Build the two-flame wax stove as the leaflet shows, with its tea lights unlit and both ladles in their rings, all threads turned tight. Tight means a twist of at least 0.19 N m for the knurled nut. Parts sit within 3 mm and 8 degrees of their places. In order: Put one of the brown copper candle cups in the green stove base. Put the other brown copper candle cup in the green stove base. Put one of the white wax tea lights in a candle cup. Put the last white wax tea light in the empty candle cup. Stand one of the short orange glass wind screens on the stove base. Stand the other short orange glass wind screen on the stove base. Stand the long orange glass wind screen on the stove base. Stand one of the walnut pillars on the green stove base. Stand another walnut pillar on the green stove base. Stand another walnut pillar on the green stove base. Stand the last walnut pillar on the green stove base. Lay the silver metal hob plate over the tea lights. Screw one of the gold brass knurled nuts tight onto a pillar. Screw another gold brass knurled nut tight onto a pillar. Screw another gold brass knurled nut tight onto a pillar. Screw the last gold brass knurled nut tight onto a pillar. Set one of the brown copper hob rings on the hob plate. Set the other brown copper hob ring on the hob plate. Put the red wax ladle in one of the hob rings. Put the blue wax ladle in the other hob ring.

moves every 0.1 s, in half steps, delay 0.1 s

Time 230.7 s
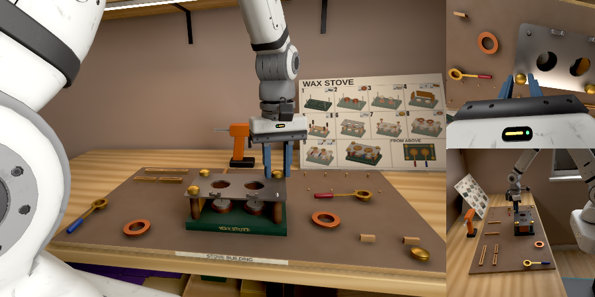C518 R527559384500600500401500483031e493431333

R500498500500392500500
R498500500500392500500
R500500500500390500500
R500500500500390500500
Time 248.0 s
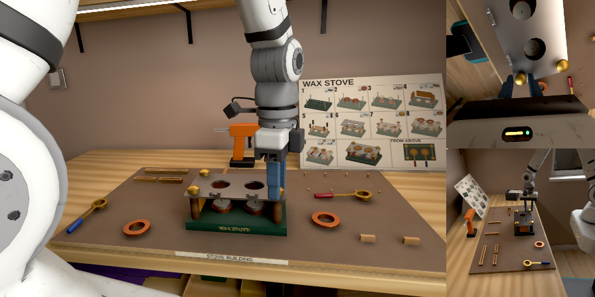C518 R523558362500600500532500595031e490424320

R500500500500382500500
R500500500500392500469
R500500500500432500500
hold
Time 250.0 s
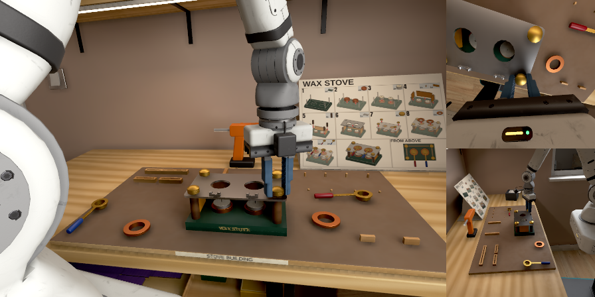C518 R523559363499600500600501506024e490424321

R498498498500618500500
R498498498500618500500
R498498498500620500500
R498498498500620500500
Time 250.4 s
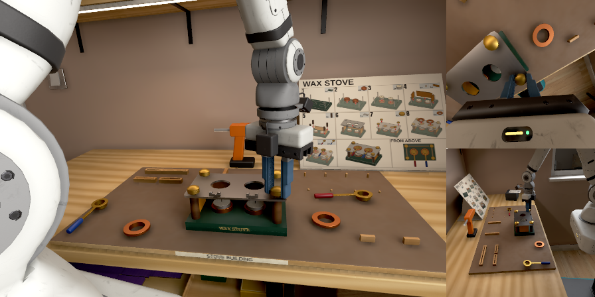C518 R523559363500600500559500419024e490424321

R498498498500618500500
R498498498500618500500
R498498500500618500500
R498498500500618500500
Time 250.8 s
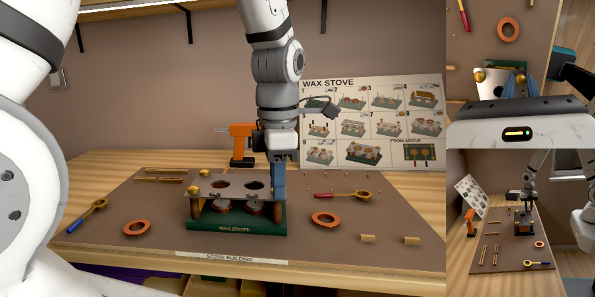C518 R523559363500600500485500401024e490424320

R498498500500618500500
R498498500500618500500
R498498500500620500500
R498498500500620500500
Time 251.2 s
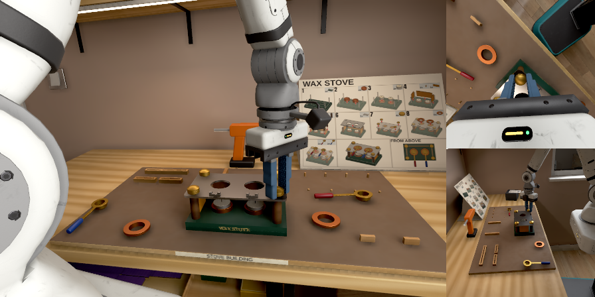C518 R523559362500600500413500450024e490424321

R498498500500618500500
R498498500500610500510
R498498500500570500507
hold
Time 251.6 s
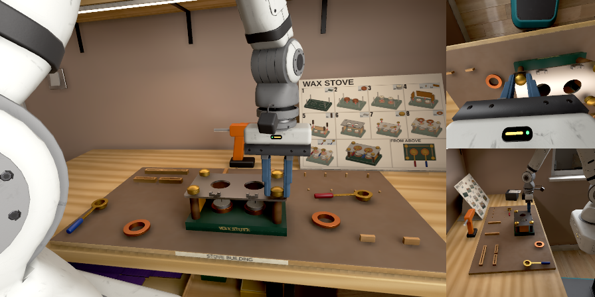C518 R523559362500600500406500534024e490424321

R500500500
hold
hold
hold
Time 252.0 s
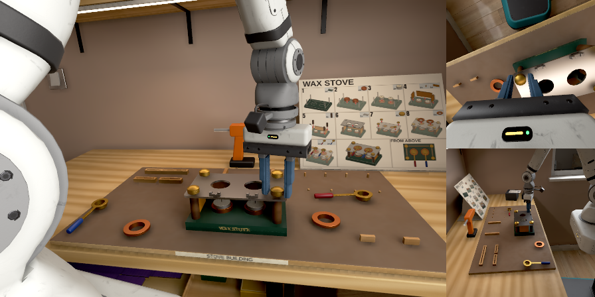C518 R523559363500600500410500544031e490424321

R500498500500450500500
R500500500500402500500
R500500500500384500500
R500500500500382500500
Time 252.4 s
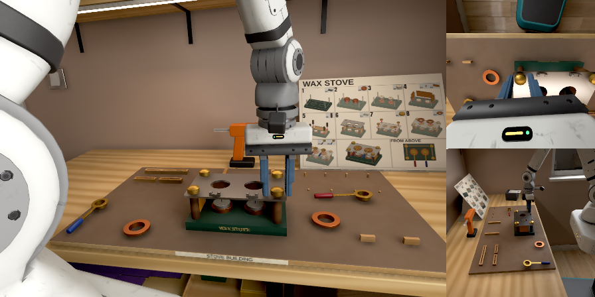C518 R523559363500600500400500499031e490424321

R500498500500380500500
R500500500500380500500
R500500500500382500500
R500500500500382502500
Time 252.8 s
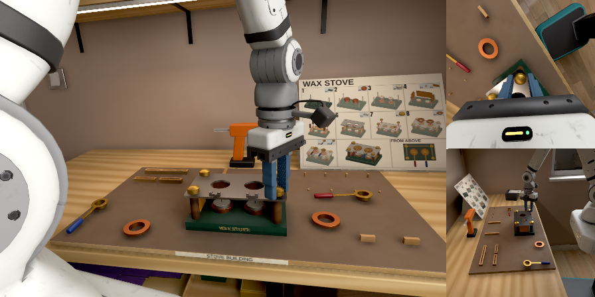C518 R523559363500600500448500415031e490424321

R500500500500382502500
R500500500500382500500
R500498500500382500500
R500498500500380500500
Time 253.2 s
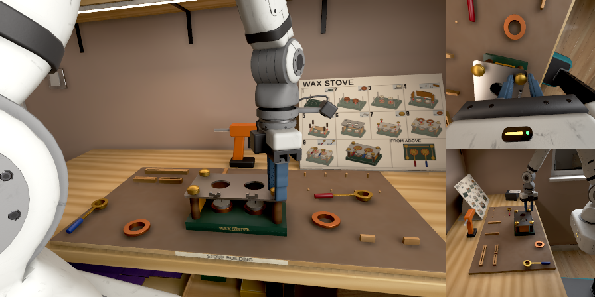C518 R523559363500600500523500403031e490424321

R500500500500380500500
R500500500500382500500
R500500500500382500500
R500500498500382500500
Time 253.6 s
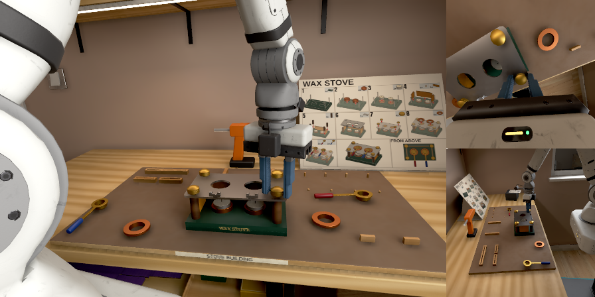C518 R523559363499600500591500457031e490424321

R500500498500382500500
R500500500500382500500
R500498500500382500500
R500498500500380500500
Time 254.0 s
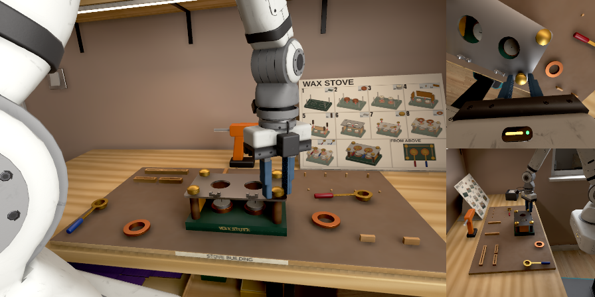C518 R523559363499600500590501544031e490424321

R500500500500380500500
R500500500500382500500
R500500500500382500500
R500500500500382500500
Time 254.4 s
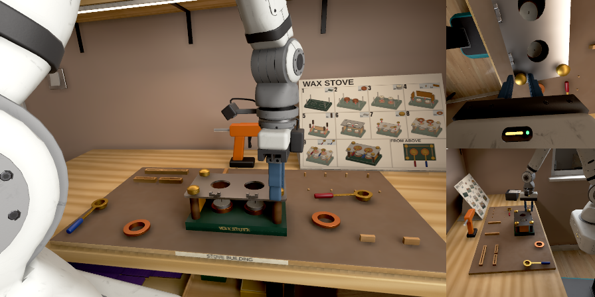C518 R523559363499600500522500598031e490424321

R500500500500382500500
R500500500500390500469
R500500500500430500500
hold
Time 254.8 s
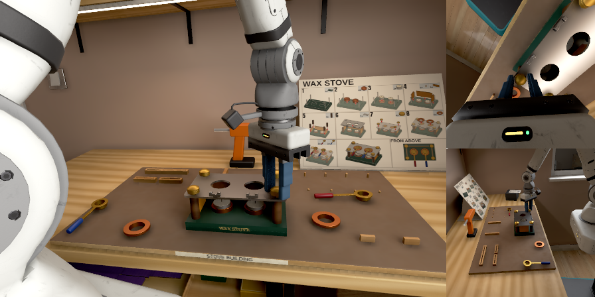C518 R523559363500600499443500582025e490424321

hold
R500498500502508500500
R500498500502550500500
R500498500500594500500
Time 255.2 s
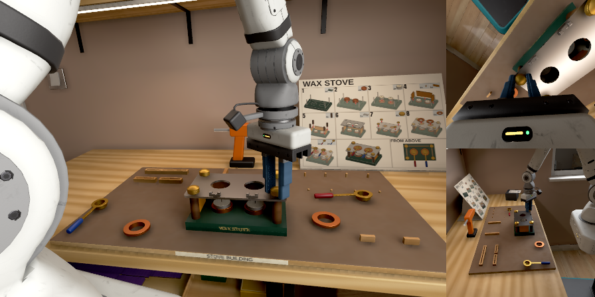C518 R523559363500600500453500588024e490424321

R500498500500614500500
R500498500500618500500
R500498500500618500500
R500498500500620500500
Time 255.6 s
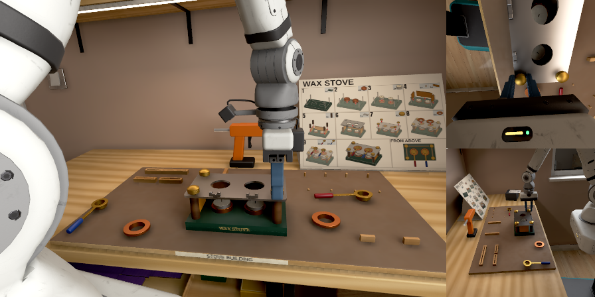C518 R523559363500600500527500596024e490424321

R500498498500620500500
R500498498500618500500
R500498498500618500500
R500498498500618500500
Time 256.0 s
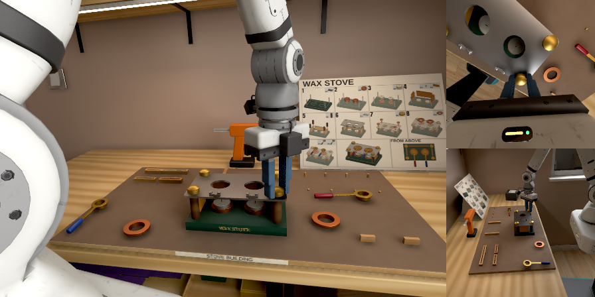C518 R523559363499600500592501539024e490424321

R500498498500620500500
R500498498500620500500
R498498498500618500500
R498498498500618498500
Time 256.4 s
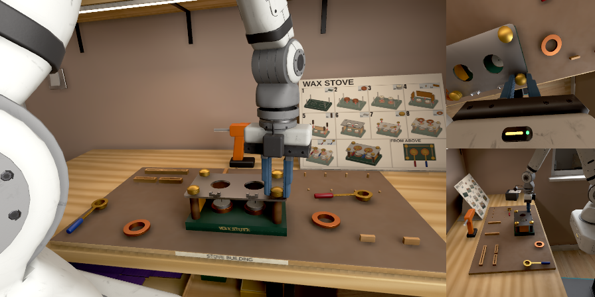C518 R523559363499600500582501443024e490424321

R498498498500618500500
R498500498500618500500
R498500498500618500500
R498498498500620500500
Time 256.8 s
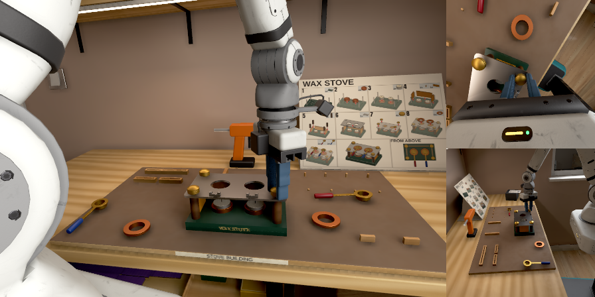C518 R523559363500600500518500402024e490424321

R498498500500620500500
R498500500500618500500
R498500500500618500500
R498500500500618500500
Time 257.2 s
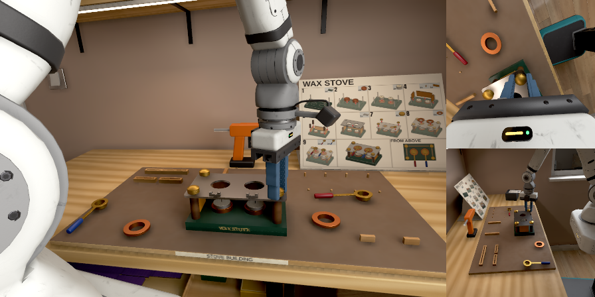C518 R523559362500600500427500432024e490424321

R498498500500618500500
R498498500500618500500
R498498500502620500500
R498498500502612500510
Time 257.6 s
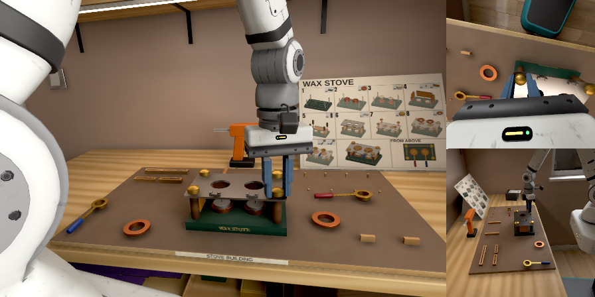C518 R523559362500600500401500515024e490424321

R498498500500568500507
R500498500500524500500
hold
hold
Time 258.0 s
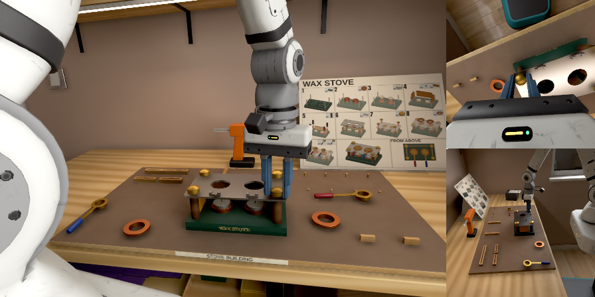C518 R523559362500600500410500544025e490424321

hold
hold
hold
R500500500500450500500
R500500500500402500500
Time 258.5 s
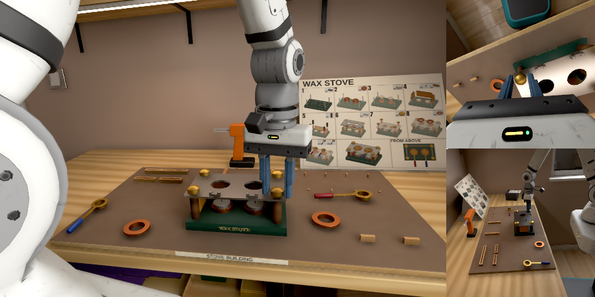C518 R523559363500600500408500540031e490424321

R500500500500384500500
R500500500500382500500
R500500500500382500500
R500500500500382500500
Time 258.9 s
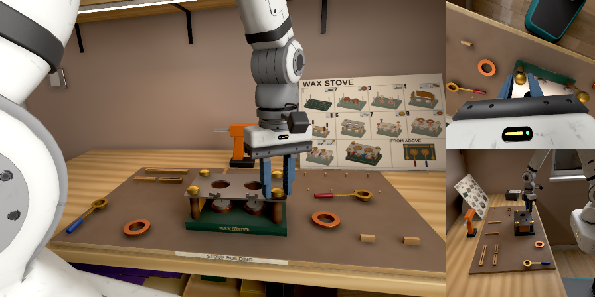C518 R523559363500600500406500466031e490424321

R500500500500382500500
R500500500500382500500
R500500500500382500500
R500500500500382500500
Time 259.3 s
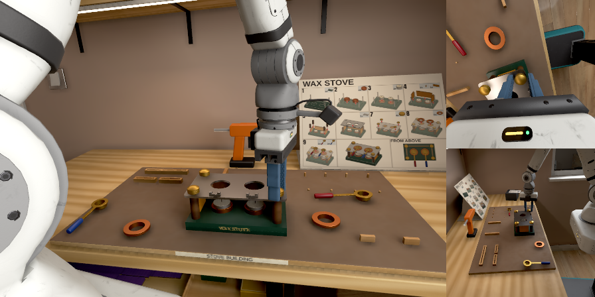C518 R523559363500600500467500405031e490424321

R500498500500382500500
R500498500500382500500
R500500500500382500500
R500500500500382500500
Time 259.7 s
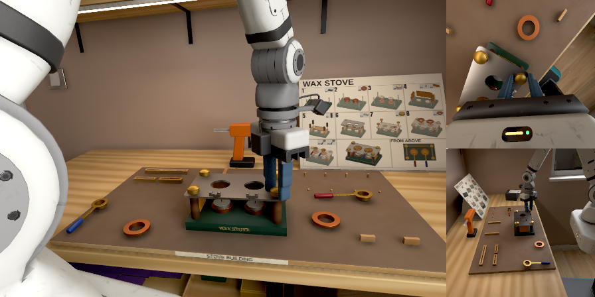C518 R523559363499600500562501422031e490424321

R500500500500382500500
R500500498500382500500
R500500498500380498500
R500500500500380498500
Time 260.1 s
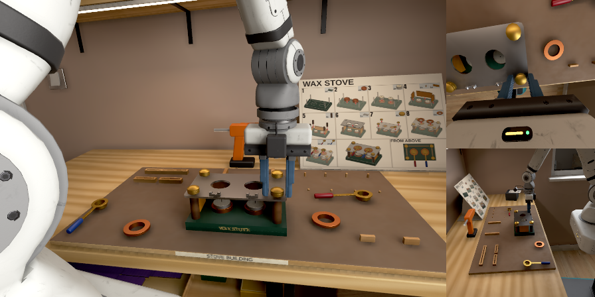C518 R523559362499600500600501499031e490424321

R498498500500382500500
R500498500498382500500
R500500500500382500500
R500500500500382500500
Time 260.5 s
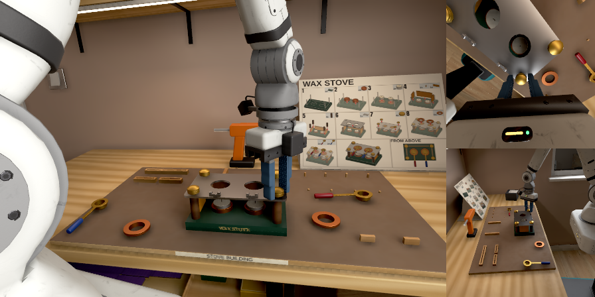C518 R523559363500600500563500578031e490424321

R500500500500382500500
R500500500500382500500
R500500500500382500500
R500500500500390500469
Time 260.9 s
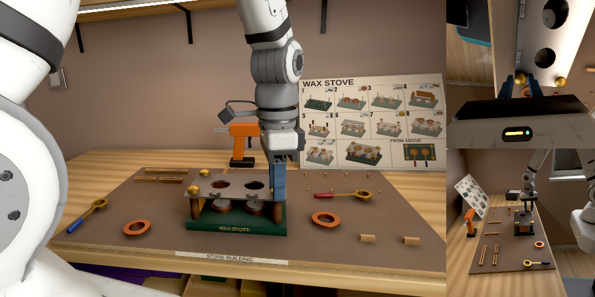C518 R523559363500600500479500598031e490424321

R500500500500432500500
R500500500500476500500
hold
R500498500500508500500
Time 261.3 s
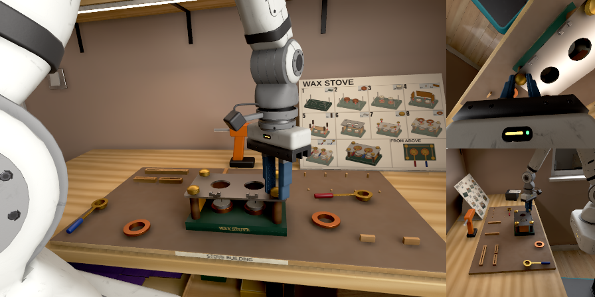C518 R523559363500600500441500581024e490424321

R500500500500550500500
R500500500500594500500
R500500500500614500500
R500500500500618500500
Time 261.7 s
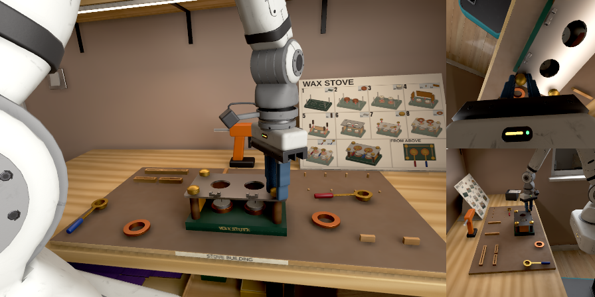C518 R523559363500600500474500597024e490424321

R500500500500618500500
R500500500500618500500
R500500498500618500500
R500500498500618500500
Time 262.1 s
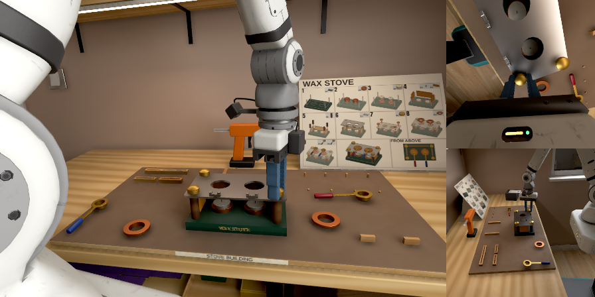C518 R523559363499600500567501574024e490424321

R500500498500620500500
R500498498500620500500
R500498498500618500500
R500500498500618500500
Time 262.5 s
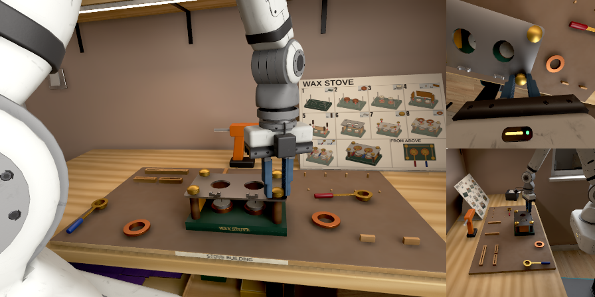C518 R523559363499600500600501505024e490424321

R498500498500618500500
R498500498500618500500
R498500498498618500500
R498500498498618500500
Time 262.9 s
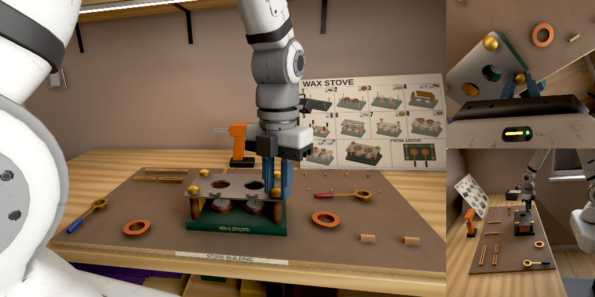C518 R523559363500600500567501425024e490424321

R498500498500618500500
R498500498500618500500
R498500500500618500500
R498500500500618500500
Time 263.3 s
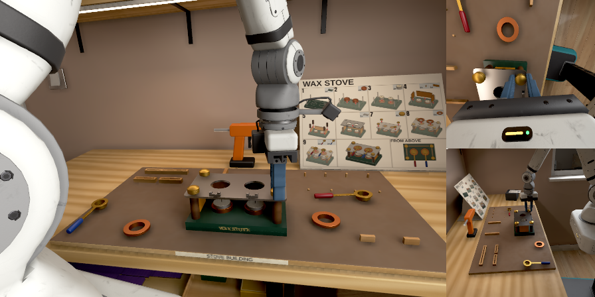C518 R523559363500600500473500404024e490424321

R498500500500618500500
R498500500500618500500
R498500500500618500500
R498498500500618500500
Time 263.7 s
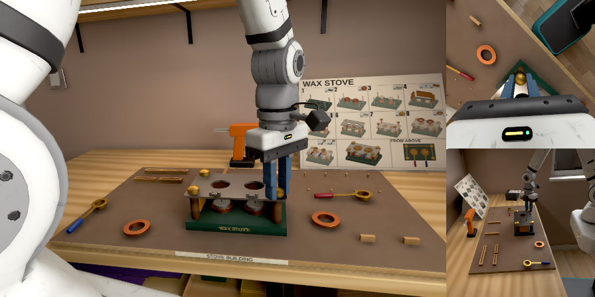C518 R523559362500600500413500450024e490424321

R498500500500618500500
R498500500500610500510
R498498500500570500507
hold
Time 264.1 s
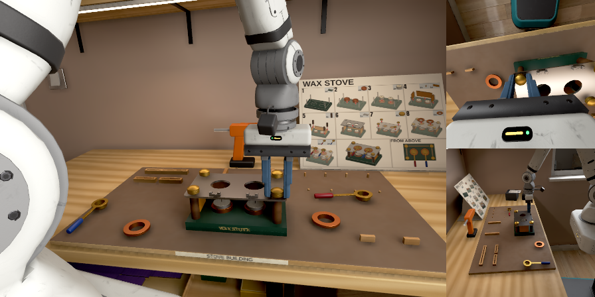C518 R523559362500600500406500534024e490424321

R500500500
R502500500500500500500
hold
R500500500
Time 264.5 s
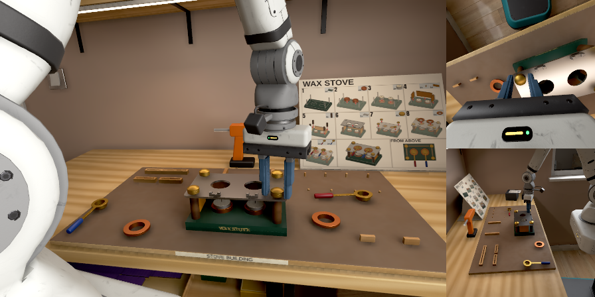C518 R523559363500600500410500544031e490424321

hold
hold
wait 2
R500500500500452500500
R500500500500406500500
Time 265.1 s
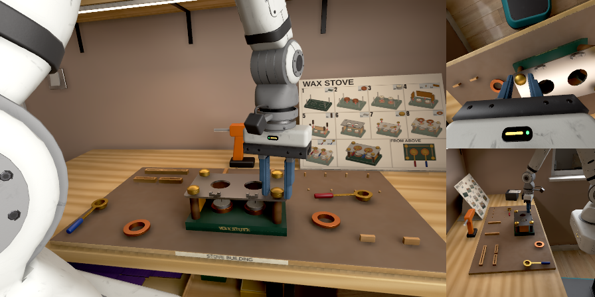C518 R523559363500600500405500531031e490424321

R500498500500390500500
R500498500500388500500
R500500500500388500500
R500500500500388500500
